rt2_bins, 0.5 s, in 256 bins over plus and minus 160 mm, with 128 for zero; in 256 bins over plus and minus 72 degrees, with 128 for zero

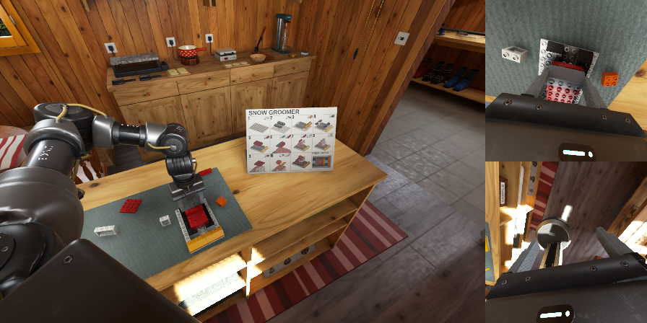R 460 -306 381, 0 0 -100, 0 -100 0, 110. L 430 417 75, 0 0 -100, 84 -54 0, 62. Base. Head 28 42. Camera 124 39 690, 66 35 -67, 47 -88 0

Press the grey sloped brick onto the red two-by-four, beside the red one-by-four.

0 128 128 128 128 128 128 0 128 127 119 128 128 128 135 128 128 128 128 128
